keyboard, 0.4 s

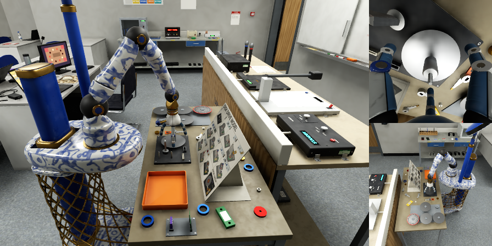R -63 658 1064, 1 100 0, -5 0 100, 142, tips 0 -82 147, 71 41 147, -71 41 147. Base. Camera 1512, 0 47 88, 100 0 0

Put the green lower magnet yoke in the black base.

> r37 s2 i1 x25 thumb 0 14 0 index -14 -8 0 middle 13 -8 0
